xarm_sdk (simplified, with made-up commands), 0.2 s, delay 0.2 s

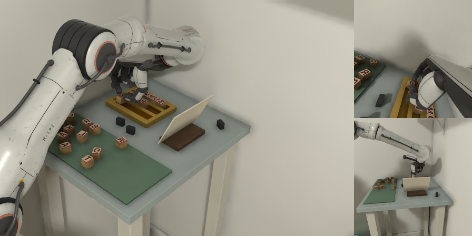R 716 164 33, -16 24 -96, 26 95 19, 4, tips 24 49 154, 26 84 157, 9 64 89, -14 61 79, -31 60 72. Camera -270 -539 769, 74 38 -55, 49 -87 6
arm.set_servo_cartesian([715.7, 164.1, 32.6, 168.5, -12.3, 166.9])
arm.set_gripper_position(24)
arm.move_thumb(24.1, 48.7, 154.1)
arm.move_index(25.9, 83.9, 157.2)
arm.move_middle(9.4, 63.8, 88.9)
arm.move_ring(-14.2, 61.3, 79.3)
arm.move_little(-31.2, 59.8, 72.2)

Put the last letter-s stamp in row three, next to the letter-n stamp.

arm.set_servo_cartesian([717.7, 163.7, 32.1, 168.6, -9.6, 166.9])
arm.set_gripper_position(0)
arm.move_thumb(24.6, 53.4, 151.9)
arm.move_index(26.7, 79.3, 154.7)
arm.move_middle(9.4, 63.5, 89.5)
arm.move_ring(-14.4, 61.7, 78.9)
arm.move_little(-30.2, 58.8, 72.7)
